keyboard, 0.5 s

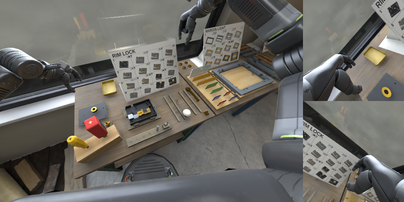R 156 226 531, 0 100 0, -39 0 92, 26, tips 15 17 125, 15 73 125, 6 43 74, -10 40 66, -21 39 59. L -397 388 381, 0 100 0, 10 0 -100, 66, tips 15 -6 124, 24 -87 126, 6 -87 125, -10 -40 66, -22 -39 59. Base. Head -6 51. Camera 561, 1 82 58, 100 -1 0

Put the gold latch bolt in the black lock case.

R> d58 f81 s17 e8 x9 thumb 0 5 0 index 0 -2 0 middle 1 1 1
